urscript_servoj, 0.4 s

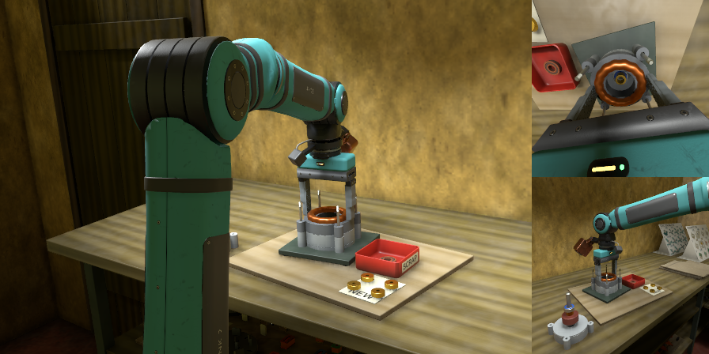R joints -12 8 97 0 74 11, 720 138 92, 0 0 -100, -2 100 0, 87. Camera -375 -445 509, 80 54 -26, 54 -84 -7
servoj([-0.2063, 0.1465, 1.6983, -0.0008, 1.2916, 0.1899])
rq_move(53)

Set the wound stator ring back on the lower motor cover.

servoj([-0.2057, 0.1450, 1.7001, -0.0007, 1.2926, 0.1887])
rq_move(22)
